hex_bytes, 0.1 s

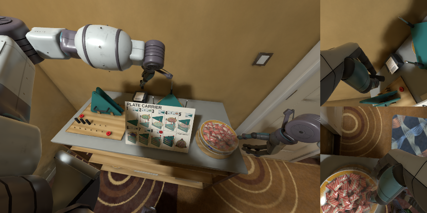R 455 550 264, -56 71 42, 57 70 -42, 48, tips 21 24 153, 30 92 154, 6 93 155. L -104 358 550, -51 86 6, -12 0 -99, 2, tips 21 -43 153, 24 -75 155, 9 -55 79. Base. Head 22 46. Camera 709, 0 72 70, 100 0 0

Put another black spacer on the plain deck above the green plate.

80080080080080080097D80080080080080080080080080090F7DD7857E880B7C4FFF800800800800800800800800800800800800800800
